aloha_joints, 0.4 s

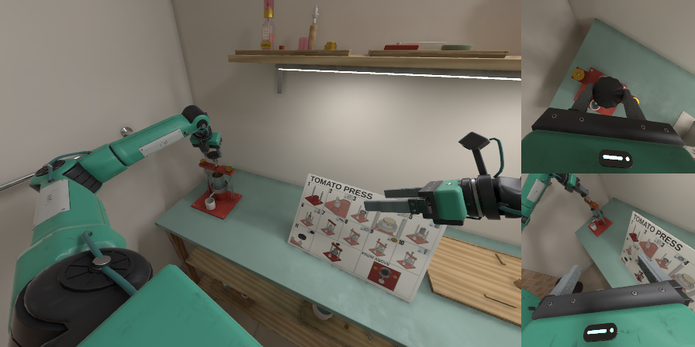R joints 57 24 -30 119 -96 87 12, 510 -16 385, 13 81 -58, 91 -33 -25, 110. L joints 57 82 -45 99 -110 84 42, 574 610 272, 38 20 -90, 46 -89 -1, 56. Torso joints 629. Base. Camera 127 51 656, 67 45 -58, 56 -83 0
[1.000, 1.426, -0.791, 1.733, -1.920, 1.462, 0.729, 0.51, 0.988, 0.416, -0.521, 2.081, -1.676, 1.515, 0.216, 1.00, 0.629, 0.000, 0.000, 0.000]

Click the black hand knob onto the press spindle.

[0.988, 1.426, -0.794, 1.726, -1.920, 1.432, 0.720, 0.42, 0.988, 0.416, -0.520, 2.081, -1.676, 1.515, 0.216, 1.00, 0.629, 0.000, 0.000, 0.000]
